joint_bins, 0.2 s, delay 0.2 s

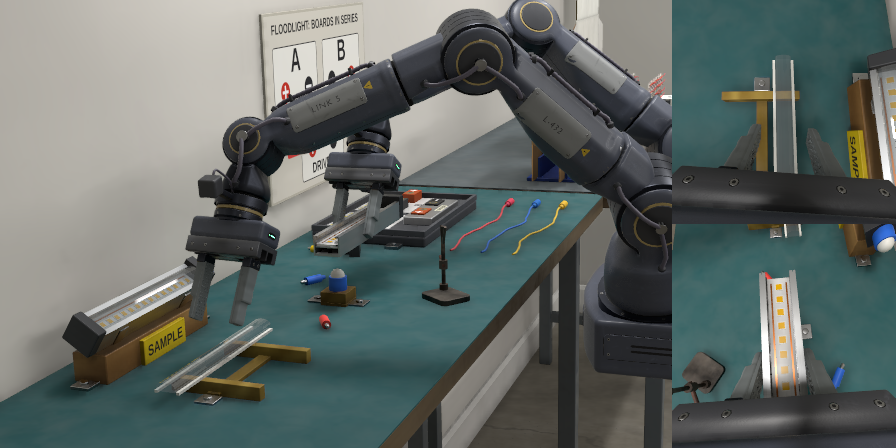R joints -21 56 20 69 -8 51 -54, 520 175 1005, 0 53 -85, 100 0 0, 42. L joints 18 40 -8 64 -44 59 78, 552 560 982, 5 47 -88, 99 -11 0, 52. Torso joints 523. Base. Camera -134 1755 1409, 39 -89 -23, -92 -39 -4

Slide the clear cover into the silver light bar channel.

128 128 128 128 128 128 128 83 128 128 128 128 128 128 129 121 128 128 128 128
